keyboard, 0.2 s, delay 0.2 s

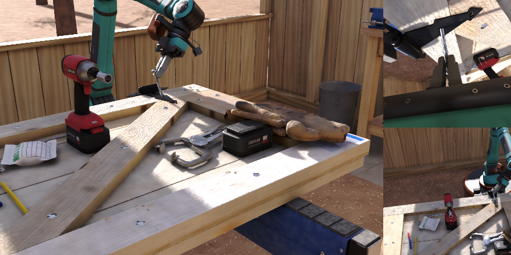R -111 336 1384, -45 77 -46, 54 -17 -82, 6. Camera 1292, -1 35 94, 100 2 0

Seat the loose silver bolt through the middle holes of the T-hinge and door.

> d3 f1 x6
